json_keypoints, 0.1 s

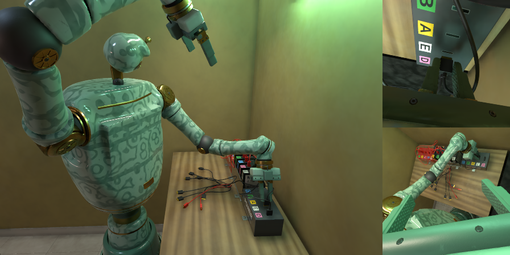R 367 21 691, 11 62 -78, 80 -52 -29, 110. L 557 230 128, 21 -38 -90, 87 49 -1, 21. Base. Camera 645 -542 700, -46 82 -34, 88 48 -2
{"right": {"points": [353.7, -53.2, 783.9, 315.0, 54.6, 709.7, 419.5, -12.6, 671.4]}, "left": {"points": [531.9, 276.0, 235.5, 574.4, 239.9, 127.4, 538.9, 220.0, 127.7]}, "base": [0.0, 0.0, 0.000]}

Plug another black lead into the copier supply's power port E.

{"right": {"points": [353.6, -53.1, 783.7, 314.8, 54.7, 709.5, 419.4, -12.5, 671.3]}, "left": {"points": [530.3, 275.3, 223.7, 565.0, 234.2, 116.0, 547.5, 224.4, 115.9]}}
